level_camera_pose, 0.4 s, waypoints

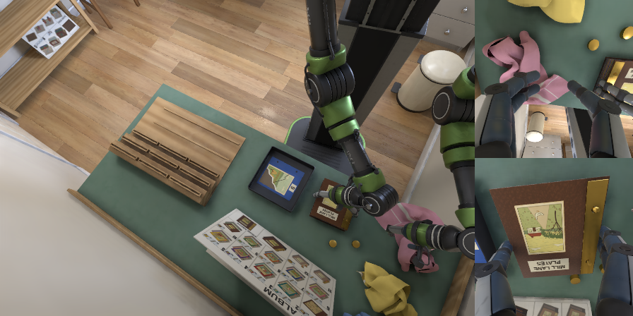R 238 973 178, 1 100 1, 90 -1 -44, 126, tips 0 -74 145, 12 74 146, -12 74 146. L 405 896 53, -1 100 0, -90 -1 44, 42, tips 0 30 146, 12 -30 147, -12 -29 147. Base. Camera 1011, -11 93 35, 99 12 0
R560743295501600501590499456126t500500500i500500500m500500500 L601724263499600500410499544042t500500500i500500500m500500500 B500500500

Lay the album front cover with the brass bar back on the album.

R560743295501600500590499457126t500494499i500506498m500506498 L601724263500600500410500544042i500501500m500501500
